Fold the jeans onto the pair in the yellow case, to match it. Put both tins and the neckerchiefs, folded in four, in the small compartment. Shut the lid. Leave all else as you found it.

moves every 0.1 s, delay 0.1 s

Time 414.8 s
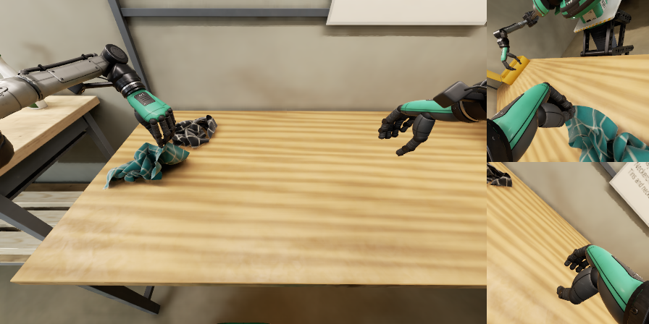C544 R593564338499600509491491599045t515517624i521577625m504577625r487577622l472580609e629534233 L441574354507600496415507551000t515454624i523448626m504455624r487453622l473451610e411527289 E500535

L498475502499486497500
L498475501500485495500
L497475501501485494500
L497475500500485494500
L498474501500485495500
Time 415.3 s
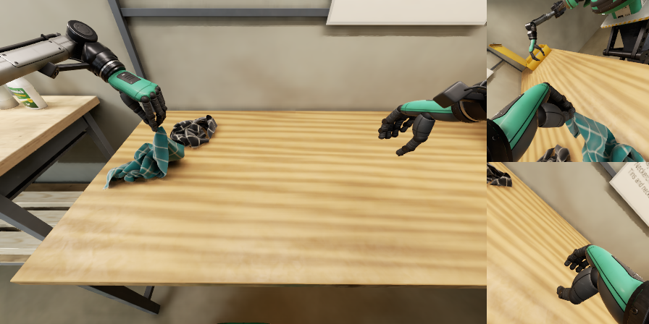C544 R593564338499600509491491599045t515517624i521577625m504577625r487577622l472580609e629534233 L440561355515599499405515527000t515454624i523448626m504456624r487453622l473451610e402523283 E500535

L498474501501484495500
L498474500501484494500
L498474500500485494500
L498474500500485494500
L499474501501485494500
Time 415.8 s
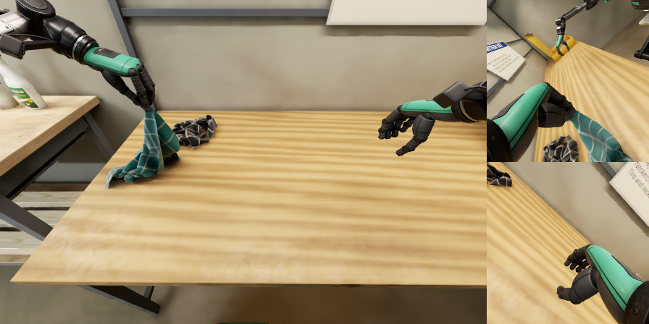C544 R593564338499600509491491599045t515517624i521577625m504577625r487577622l472580609e629534233 L439547355524597504403524499000t515453624i523448626m504456624r487453622l473451610e393521275 E500535

L499474501501485494500
L499473500501485495500
L498474500501484495500e488494482
L499474500500484494500e489494482
L499474500500485494500e491495485
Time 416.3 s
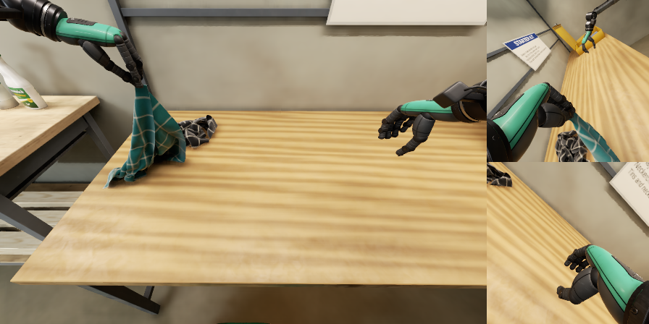C544 R593564338499600509491491599045t515517624i521577625m504577625r487577622l472580609e629534233 L439533356531594514410534471000t515453624i523448626m504456624r487453622l473451610e387519266 E500535

L499475500501485495500e492495487
L500474500501485495500
L500475500501485494500
L501474500502487495500
L502475499503489497500
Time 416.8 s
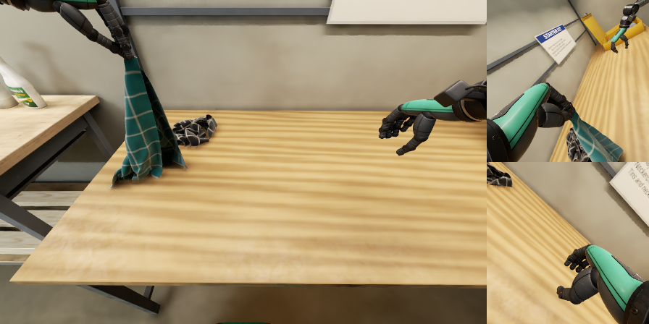C544 R593564338499600509491491599045t515517624i521577625m504577625r487577622l472580609e629534233 L439519356535590524426543449000t515453624i523448626m504456624r487453622l473451610e383516259 E500535

L504475499504489498500
L505475499504489498500
L506475499504490498500
L508475499504490498500e500489493
L509476498504490498500
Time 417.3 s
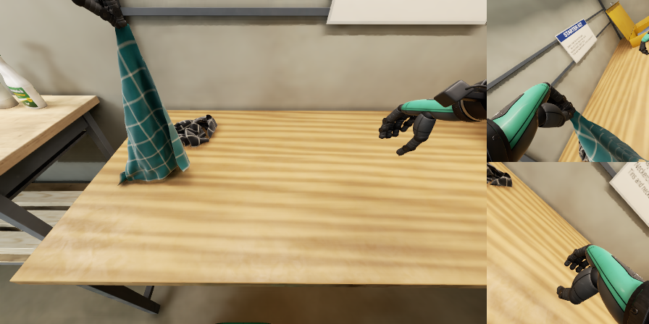C544 R593564338499600509491491599045t515517624i521577625m504577625r487577622l472580609e629534233 L441505357533587537439549438000t515453624i523448626m504456624r487453622l473451610e382513255 E500535

L510475498504490498500
L511476498504489498500
L513475498504489498500
L513476497504490498500
L514476497504490498500
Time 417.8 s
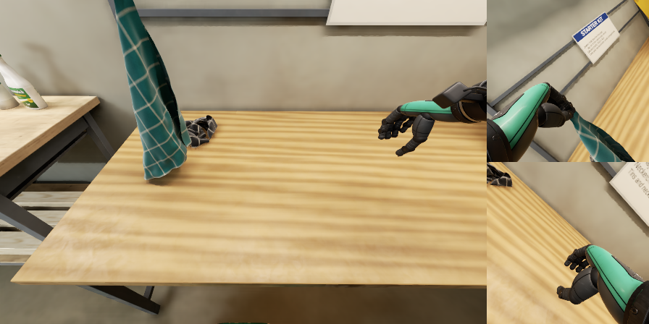C544 R593564338499600509491491599045t515517624i521577625m504577625r487577622l472580609e629534233 L447492356528583549454556431000t515453624i523448626m504455624r487453622l473451610e384507254 E500535

L515476497504489498500
L516476497504489497500e509481498
L518476497504490498500e511481500
L518476497504490498500e512484505
L518476497504489498500e513485507
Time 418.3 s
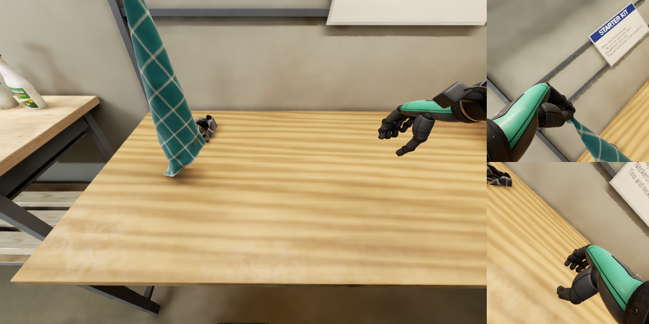C544 R593564338499600509491491599045t515517624i521577625m504577625r487577622l472580609e629534233 L455479355520578559470563428000t515453624i523448626m504455624r487453622l473451610e389498254 E500535

L518476497504489498500e514486508
L519477497504490498500e516486510
L520477497504490498500e518485509
L520476497504489498500e521485511
L519478497504490498500e521486511
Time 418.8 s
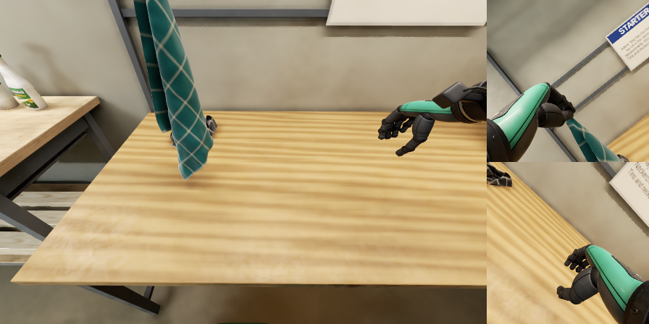C544 R593564338499600509491491599045t515517624i521577625m504577625r487577622l472580609e629534233 L465467354511573568487569429000t515453624i523448626m504455624r487453622l473451610e398490260 E500535

L512487498502494498500e514490506
Le505496502
L499499499
hold
hold
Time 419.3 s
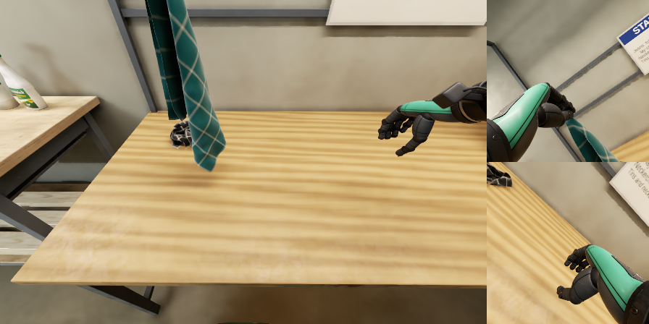C544 R593564338499600509491491599045t515517624i521577625m504577625r487577622l472580609e629534233 L469462353508571570494571430000t515453624i523448626m504455624r487453622l473451610e402488261 E500535

hold
hold
L500500500 E501498
E508482
E520455
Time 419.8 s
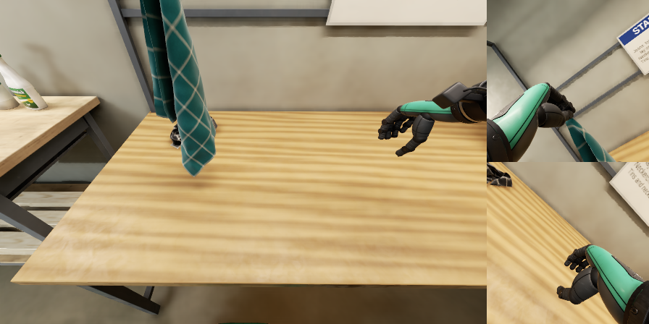C543 R593565338499600509492491599045t515517624i521577625m504577625r487577622l472580609e629534233 L470462353508571570493571430000t515453624i523448626m504455624r487453622l473451610e402488261 E500535

E532428
E537416
E531428
hold
hold
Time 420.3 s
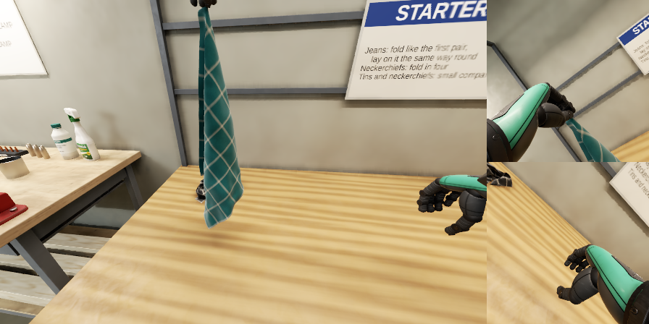C523 R609572320501600509507491599045t515517624i521577625m504577625r487577622l472580609e628542211 L489470354518571568483571431000t515453624i523448626m504455624r487453622l473451610e408496273 E509514

hold
hold
hold
hold
hold
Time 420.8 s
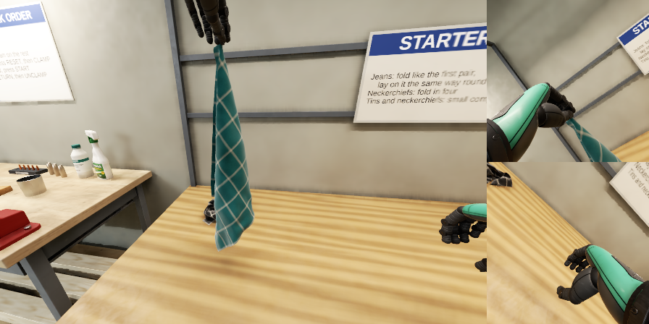C521 R610573318501600509508491599045t515517624i521577625m504577625r487577622l472580609e628543209 L491471354519571568481571432000t515453624i523448626m504455624r487453622l473451610e408497275 E510512

hold
hold
hold
hold
hold
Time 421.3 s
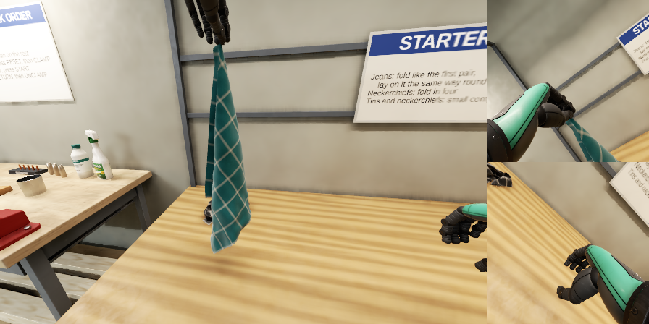C521 R610573318501600509508491599045t515517624i521577625m504577625r487577622l472580609e628543209 L491471354519571568481571432000t515453624i523448626m504455624r487453622l473451610e408497275 E510512

hold
hold
hold
hold
hold
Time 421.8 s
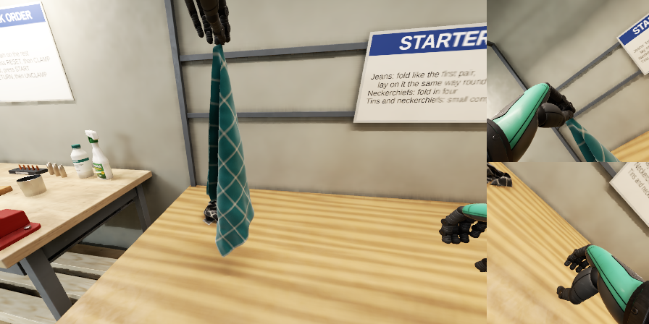C521 R610573318501600509508491599045t515517624i521577625m504577625r487577622l472580609e628543209 L491471354519571568481571432000t515453624i523448626m504455624r487453622l473451610e408497275 E510512

hold
hold
hold
hold
hold
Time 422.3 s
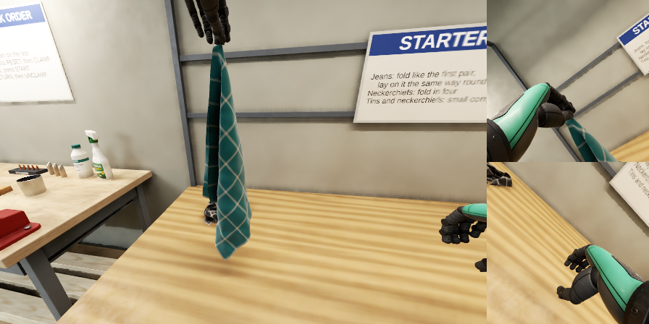C521 R610573318501600509508491599045t515517624i521577625m504577625r487577622l472580609e628543209 L491471354519571568481571432000t515453624i523448626m504455624r487453622l473451610e408497275 E510512

hold
hold
hold
hold
hold
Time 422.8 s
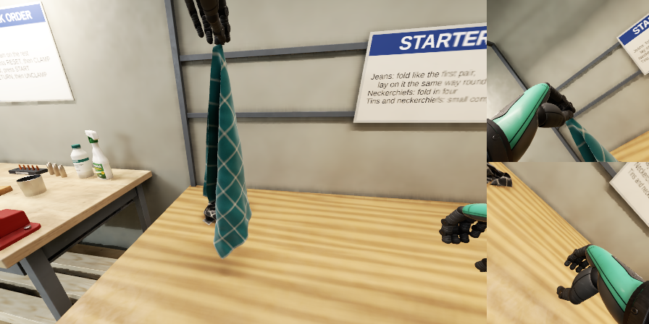C521 R610573318501600509508491599045t515517624i521577625m504577625r487577622l472580609e628543209 L491471354519571568481571432000t515453624i523448626m504455624r487453622l473451610e408497275 E510512

hold
hold
hold
hold
hold
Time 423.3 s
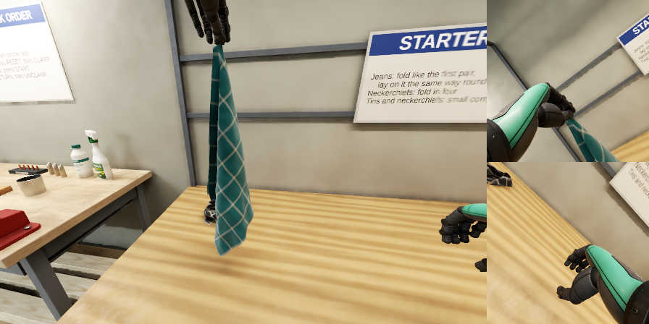C521 R610573318501600509508491599045t515517624i521577625m504577625r487577622l472580609e628543209 L491471354519571568481571432000t515453624i523448626m504455624r487453622l473451610e408497275 E510512

hold
hold
hold
hold
hold
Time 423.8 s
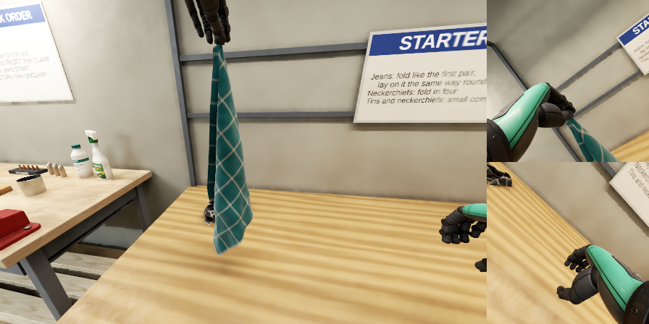C521 R610573318501600509508491599045t515517624i521577625m504577625r487577622l472580609e628543209 L491471354519571568481571432000t515453624i523448626m504455624r487453622l473451610e408497275 E510512

hold
L503499499498496496500
L506499498496493491500
L508499498495492488500
L508499498495492488500
L508499498495492488500
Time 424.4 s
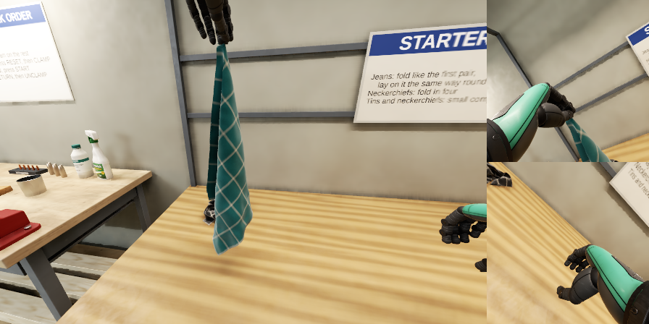C521 R610573318501600509508491599045t515517624i521577625m504577625r487577622l472580609e628543209 L494471354523572566498568427000t515453624i523448626m504455624r487453622l473451610e413495276 E510512

L508499498495492488500
L508499498495492489500
L507499498495492489500
L507499498495492488500e512493499
L508499498495493488500
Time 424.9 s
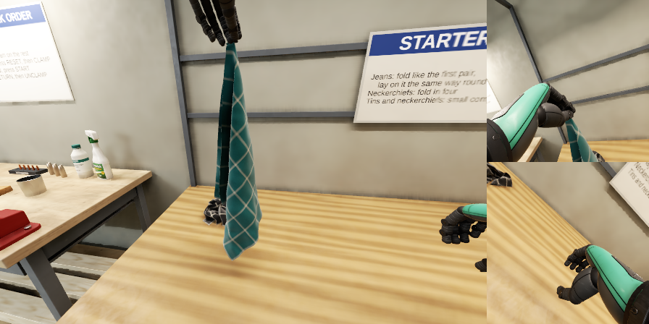C521 R610573318501600509508491599045t515517624i521577625m504577625r487577622l472580609e628543209 L498471353529572563523558422000t515453624i523448626m504455624r487453622l473451610e419491276 E510512

L507499498495492488500
L508500497495492489500
L508499498495492489500
L508499498495492488500
L508499498495492488500
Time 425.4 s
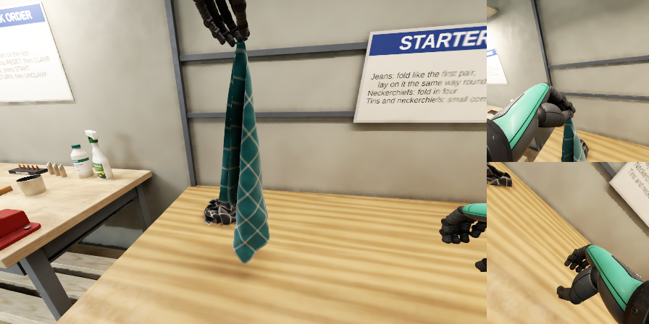C521 R610573318501600509508491599045t515517624i521577625m504577625r487577622l472580609e628543209 L502470351536571561546543422000t515453624i523448626m504455624r487453622l473451610e426489277 E510512

L507499498495493488500
L507499498495493488500
L507500497495492489500e514495498
L508499497495492489500e514495497
L508499497495492488500
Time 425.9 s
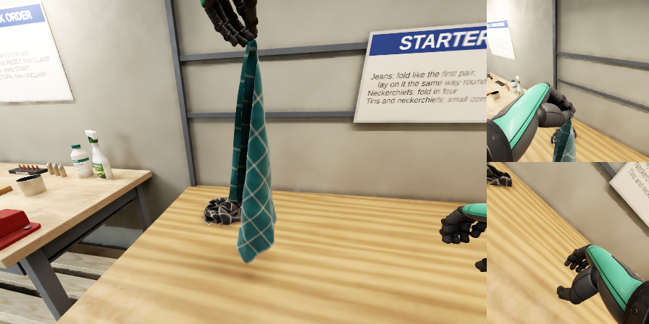C521 R610573318501600509508491599045t515517624i521577625m504577625r487577622l472580609e628543208 L507470350543568560564524427000t515453624i523448626m504455624r487453622l473451610e434487277 E510512

L508500498495492488500
L507500499495493489500
L504499499497496493500
hold
hold
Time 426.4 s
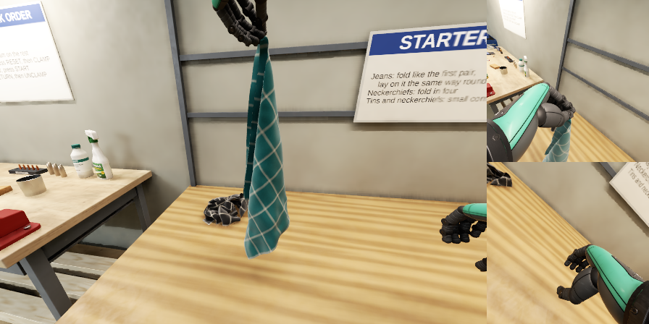C521 R610573318501600509508491599045t515517624i521577625m504577625r487577622l472580609e628543208 L510470349548564560575507434000t515453624i523448626m504455624r487453622l473451610e439486278 E510512

hold
hold
hold
L499499500
hold
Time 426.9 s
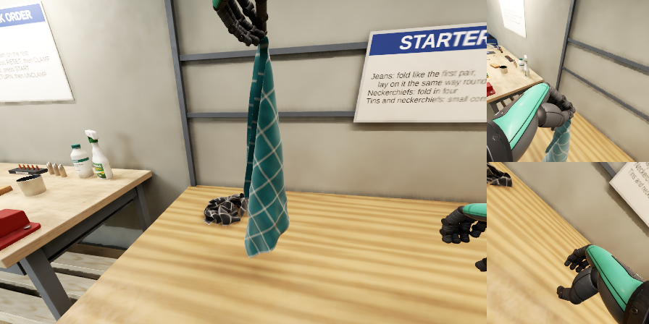C521 R610573318501600509508491599045t515517624i521577625m504577625r487577622l472580609e628543208 L510470349548564560575507434000t515453624i523448626m504455624r487453622l473451610e439486278 E510512

hold
hold
hold
hold
B500499495
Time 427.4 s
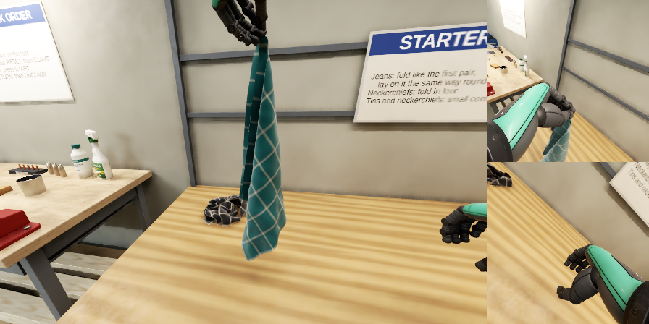C521 R610573318501600509508491599045t515517624i521577625m504577625r487577622l472580609e628543208 L510469349548564560575507434000t515453624i523448626m504455624r487453622l473451610e439486278 E510512

B499498486
B499496475
B498495465
B497493456
B496492447
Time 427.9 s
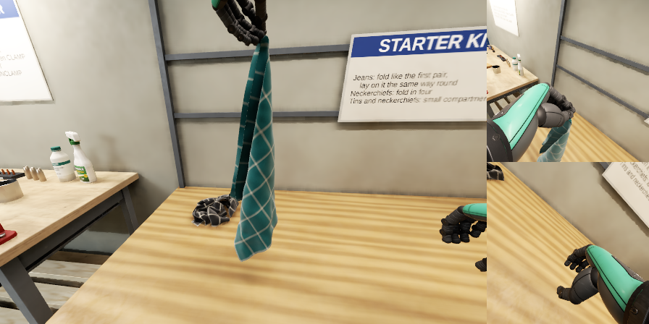C521 R610573318501600509508491599045t515517624i521577625m504577625r487577622l472580609e628543206 L510470350548564560574507434000t515453624i523448626m504455624r487453622l473451610e440486278 E510512

B496491438
B496490431
B496489426
B495488423
B495488420
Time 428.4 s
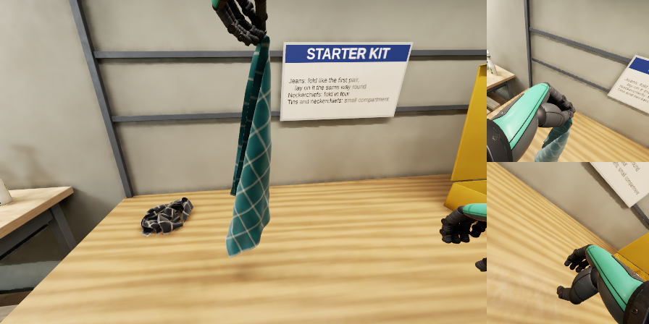C521 R610573318501600509508491599045t515517624i521577625m504577625r487577622l472580609e628543204 L510470350548564560575507434000t515453624i523448626m504455624r487453622l473451610e441486279 E510512

B495488419
B495488420
B495488423
B495489427
B496490432
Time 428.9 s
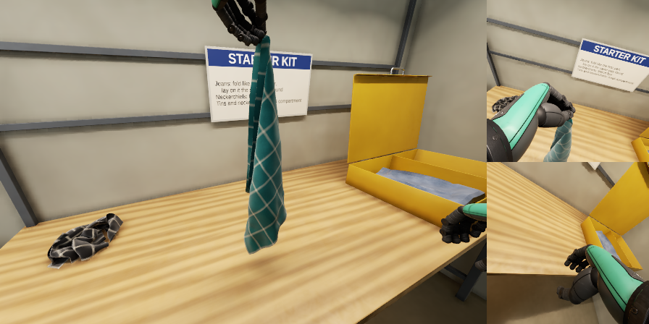C521 R610573318501600509508491599045t515517624i521577625m504577625r487577622l472580609e628543205 L510470350548564560575507434000t515453624i523448626m504455624r487453622l473451610e441486279 E510512

B497490438
B497491446
B497493455
B498495465
B499496475
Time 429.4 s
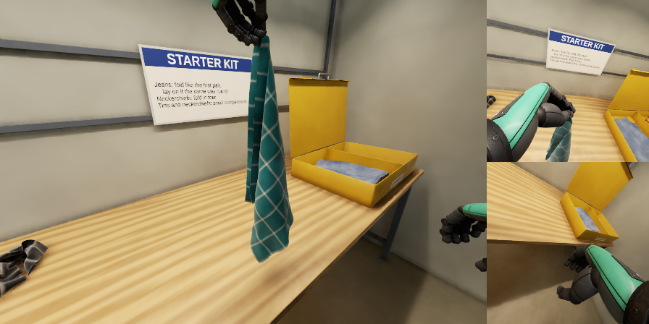C521 R610573318501600509508491599045t515517624i521577625m504577625r487577622l472580609e627543207 L510469349547564560575507434000t515453624i523448626m504455624r487453622l473451610e439486278 E510512

B499498486
hold
hold
hold
hold
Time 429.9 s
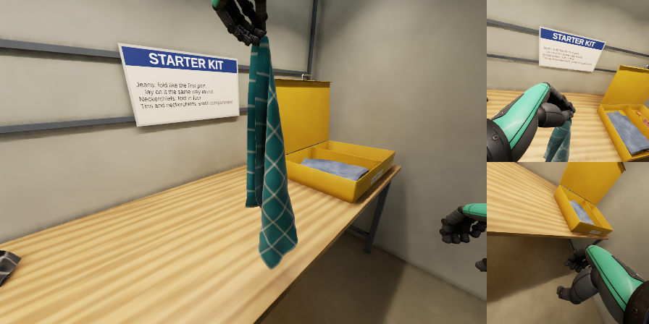C521 R610573318501600509508491599045t515517624i521577625m504577625r487577622l472580609e628543208 L510469350548564560575507434000t515453624i523447626m504455624r487453622l473451610e439486278 E510512

hold
hold
hold
hold
hold
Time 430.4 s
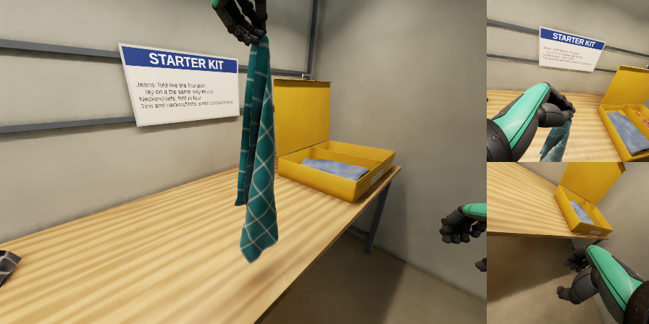C521 R610573318501600509508491599045t515517624i521577625m504577625r487577622l472580609e628543208 L510469349548564560575507434000t515453624i523447626m504455624r487453622l473451610e439486278 E510512

hold
hold
hold
hold
hold
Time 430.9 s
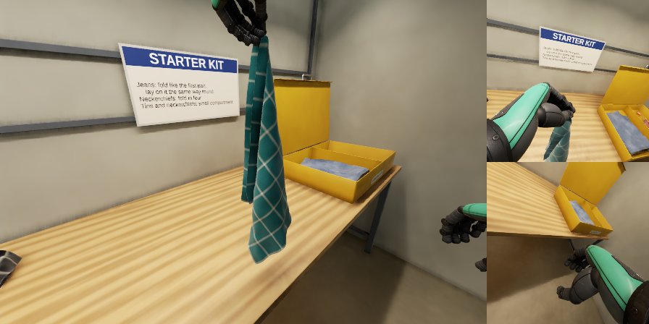C521 R610573318501600509508491599045t515517624i521577625m504577625r487577622l472580609e628543208 L510469349548564560575507434000t515453624i523447626m504455624r487453622l473451610e439486278 E510512

hold
hold
hold
hold
hold
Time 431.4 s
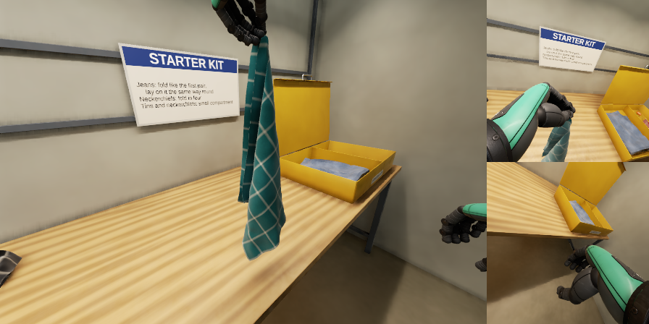C521 R610573318501600509508491599045t515517624i521577625m504577625r487577622l472580609e628543208 L510469349548564560575507434000t515453624i523447626m504455624r487453622l473451610e439486278 E510512

hold
hold
hold
hold
hold
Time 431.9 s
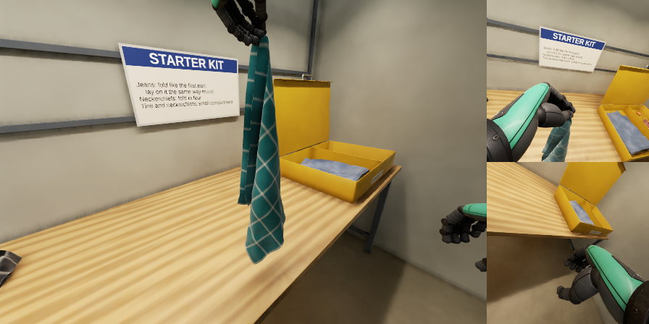C521 R610573318501600509508491599045t515517624i521577625m504577625r487577622l472580609e628543208 L510469349548564560575507434000t515453624i523447626m504455624r487453622l473451610e439486278 E510512

hold
hold
hold
hold
hold
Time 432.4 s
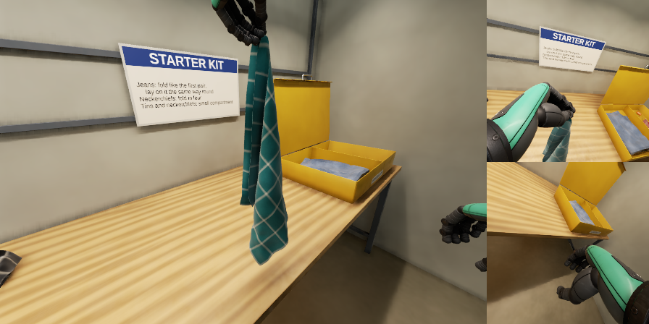C521 R610573318501600509508491599045t515517624i521577625m504577625r487577622l472580609e628543208 L510469349548564560575507434000t515453624i523447626m504455624r487453622l473451610e439486278 E510512

hold
hold
hold
hold
hold
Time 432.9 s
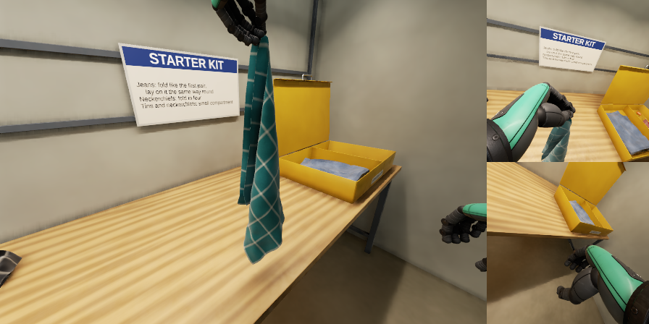C521 R610573318501600509508491599045t515517624i521577625m504577625r487577622l472580609e628543208 L510469349548564560575507434000t515453624i523447626m504455624r487453622l473451610e439486278 E510512

hold
hold
hold
hold
hold
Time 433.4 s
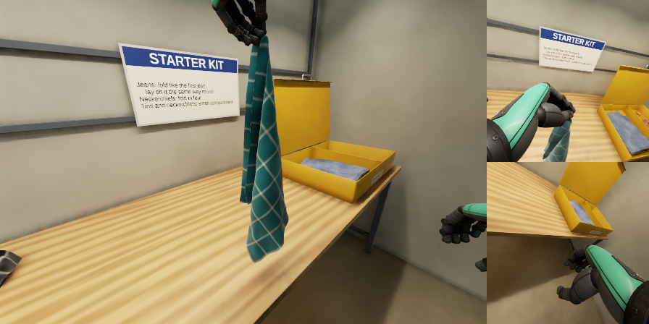C521 R610573318501600509508491599045t515517624i521577625m504577625r487577622l472580609e628543208 L510469349548564560575507434000t515453624i523447626m504455624r487453622l473451610e439486278 E510512

R491496501504504505500i500499500m500499500r500499500l500499500 L502499501
R482492502508508510500t500501500i500500501m501500500 L504499502
R479490502509510512500i500499500m500499500 L505500502
R479490502509510512500r500499500l501499500 L505500502
R478490503509510512500t500501500m500499500 L505500503
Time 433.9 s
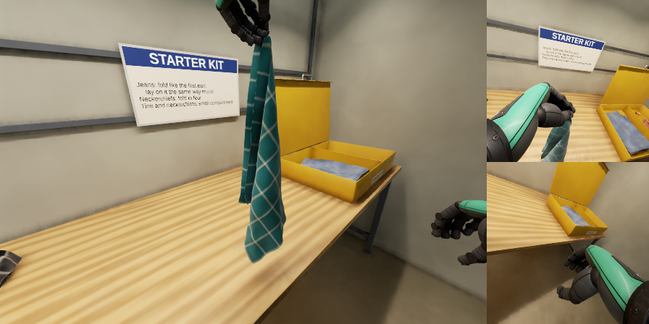C521 R601569319487597522524482595044t515518624i521576625m504576625r487577622l472579609e627535204 L512469351548564560575507434000t515453624i523447626m504455624r487453622l473451610e441486278 E510512

R478491503509510513500r500499500l500499500 L505500504
R477491504510510513500t500505500i500497500m500499500 L505500504
R477492504509510512500t500501500i500499500m500498500r500499500l500499500 L505499503
R476493504509510512500t500503500i500498500 L506499503
R476493504509510512500t500499500i500500501m500499500r500499500l500499500 L506499503500499500500
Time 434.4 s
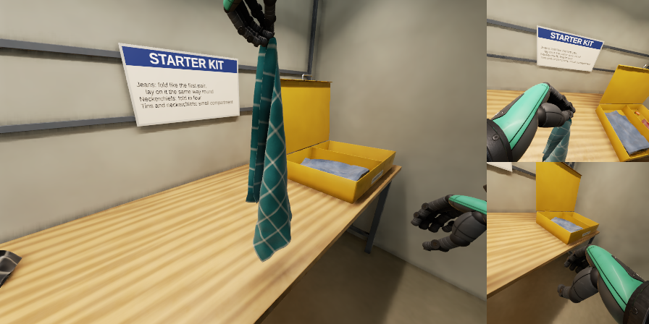C521 R589565322472587541545474585039t515520624i521574625m504574625r487575622l472577609e627535204 L515469353548564560574507434000t515453624i523447626m504455624r487453622l473451610e445487279 E510512

R476494505509510512500i500499500 L506500503
R476494505509510512500t501500500r500499500l500499500 L505500503
R475494505510510513500t500501500m500499500 L505500504
R474494505510510513500t500499500m500499500r500499500l500499500 L505499504
R474496506509510512500t500504500i500497500 L506499503
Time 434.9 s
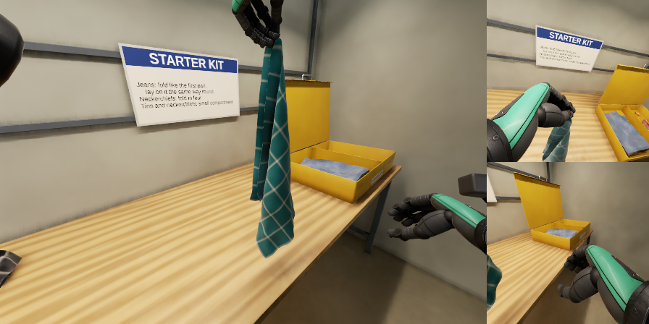C521 R575561325463570561566473570038t515520624i521573625m504573625r487574622l472576609e628548211 L518469355547564560575507434000t515453624i523447626m504455624r487453622l473451610e449487279 E510512

R474496506509510512500t499500500i500500501r500499500l500499500 L506499503
R473496506509510512500t500504500i500498500m500499500l500499500 L506500504
R473496506509510512500t500499500i500500499m499500500r500499500l500499500 L506500504
R471496506508510510500t501500500i500500499m500499500l500499500 L506500504
R471497507508511508500t500499500i500501500m500499500r500499500l500499500e471537543 L505499504
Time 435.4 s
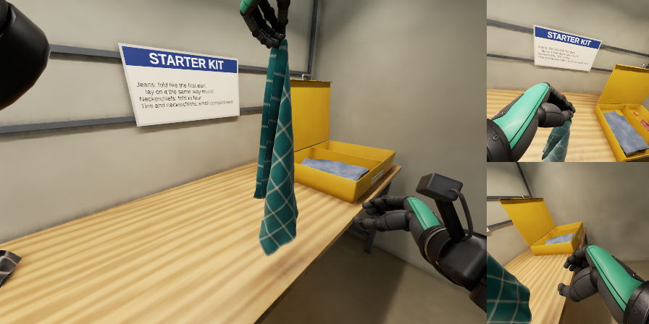C521 R560558329463550578583480553035t515522624i521571625m504573625r487573622l472575609e619573230 L521469357547564560575507434000t515453624i523447626m504455624r487453622l473451610e454488279 E510512

R470497508508512507500i500500501e467531543 L506500504
R470497508508511507500t500501500i500499500m500499500r500499500l500499500e463527541 L506500504
R469496508507511507500t500504500r500499500e460522539 L506499504
R469498509507511507500t500501500i500499500m500499500r500499500l500499500e459518537 L507500504
R469497509508511507500t500503500i500498500e458512534 L506498504
